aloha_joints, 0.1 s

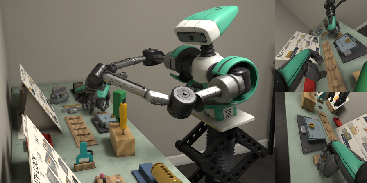R joints 97 82 -90 112 97 -55 -16, 484 -295 28, -5 -5 -100, 72 69 -7, 0, tips 17 35 106, 19 54 108, 6 43 69, -10 41 61, -21 40 55. L joints 89 15 -56 61 93 -74 -45, 626 -27 135, 9 -13 -99, -13 98 -14, 29, tips 15 -24 125, 23 -68 125, 6 -69 125, -10 -40 66, -21 -39 60. Torso joints 200. Base. Camera 922 1314 577, -35 -90 -26, -93 37 -1
[1.552, 0.264, -0.986, 1.061, 1.620, -1.299, -0.779, 0.31, 0.015, -0.024, 0.125, 0.023, -0.068, 0.125, 0.006, -0.069, 0.125, -0.010, -0.040, 0.066, -0.021, -0.039, 0.060, 1.692, 1.434, -1.579, 1.962, 1.685, -0.957, -0.284, 0.00, 0.017, 0.035, 0.106, 0.019, 0.054, 0.108, 0.006, 0.043, 0.069, -0.010, 0.041, 0.061, -0.021, 0.040, 0.055, 0.200, 0.000, 0.000, 0.000]

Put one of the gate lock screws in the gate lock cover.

[1.552, 0.264, -0.986, 1.060, 1.620, -1.299, -0.779, 0.31, 0.015, -0.024, 0.125, 0.023, -0.068, 0.125, 0.006, -0.070, 0.125, -0.010, -0.040, 0.066, -0.021, -0.039, 0.060, 1.804, 1.428, -1.619, 1.972, 1.712, -1.013, -0.257, 0.00, 0.017, 0.038, 0.105, 0.019, 0.052, 0.106, 0.006, 0.043, 0.069, -0.010, 0.041, 0.062, -0.021, 0.040, 0.055, 0.200, 0.000, 0.000, 0.000]
